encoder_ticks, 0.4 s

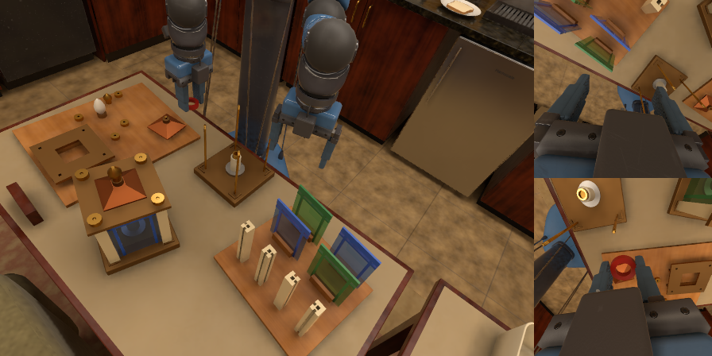R joints -32 17 92 0 -109 -38, 466 20 245, 0 -1 -100, 94 -35 0, 36. L joints 11 24 91 0 -115 -11, 556 312 301, 0 0 -100, 0 -100 0, 94. Torso joints 836. Base. Camera 1026 358 765, -62 -13 -77, -36 93 13
1689,2239,3090,2043,812,1613,36,2178,2323,3082,2047,739,1918,94,836,0,0,2048

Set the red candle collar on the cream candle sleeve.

1576,2298,2947,2048,897,1727,26,2177,2324,3082,2048,739,1919,94,836,0,0,2048
